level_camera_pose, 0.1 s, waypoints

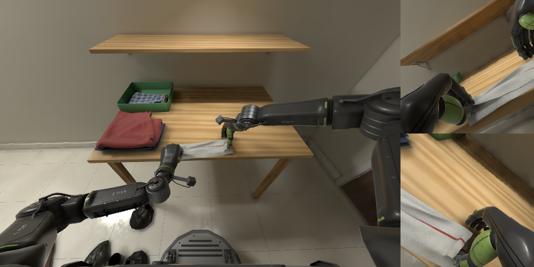R 129 498 435, -8 98 -16, -14 15 98, 68, tips 15 5 125, 21 88 126, 4 88 126, -13 88 121, -28 91 109. L -92 508 371, 14 76 64, 2 64 -77, 0, tips 16 -37 124, 21 -49 125, 4 -46 124, -13 -47 122, -28 -49 109. Base. Head 0 46. Camera 534, 0 72 70, 100 0 0
R532624359492598484486515598068t500500500i500500500m500500500r500500500l500500500 L477627343514576564502564423000t500500500i500500500m500500500r500500500l500500500 B500500500 E500500

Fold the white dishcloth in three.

R532624358491598484486514598067 L477627342514576564502564423000t503472487i498518492m501506496
